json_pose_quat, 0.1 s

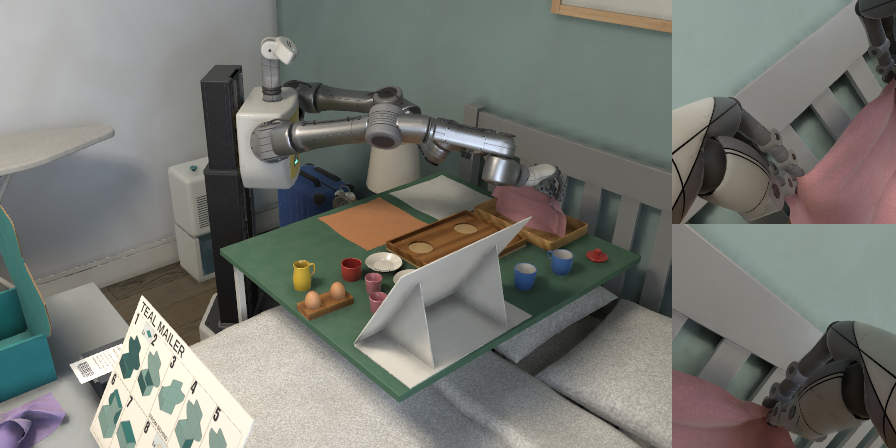R 937 -319 144, 52 20 -83, 78 29 56, 0, tips 18 47 134, 27 55 136, 4 52 135, -11 51 132. L 811 -178 147, 40 11 -91, -87 -26 -42, 0, tips 20 -55 130, 28 -62 136, 5 -59 135, -11 -53 132. Base. Camera 449 -2114 978, -8 88 -47, 100 8 -1
{"right": {"position": [0.937, -0.319, 0.144], "rotation": [0.167, 0.544, 0.786, 0.241], "gripper": 0.000, "thumb": [0.018, 0.047, 0.134], "index": [0.027, 0.055, 0.136], "middle": [0.004, 0.052, 0.135], "ring": [-0.011, 0.051, 0.132]}, "left": {"position": [0.811, -0.178, 0.147], "rotation": [0.169, -0.784, 0.583, -0.130], "gripper": 0.000, "thumb": [0.020, -0.055, 0.130], "index": [0.028, -0.062, 0.136], "middle": [0.005, -0.059, 0.135], "ring": [-0.011, -0.053, 0.132]}, "base": [0.000, 0.000, 0.000]}

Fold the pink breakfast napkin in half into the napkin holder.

{"right": {"position": [0.929, -0.327, 0.161], "rotation": [0.165, 0.535, 0.791, 0.245], "thumb": [0.023, 0.086, 0.112], "index": [0.018, 0.030, 0.123], "middle": [0.006, 0.041, 0.128]}, "left": {"position": [0.801, -0.185, 0.165], "rotation": [0.175, -0.783, 0.583, -0.132], "thumb": [0.023, -0.081, 0.114], "index": [0.021, -0.038, 0.125], "middle": [0.005, -0.048, 0.129]}}
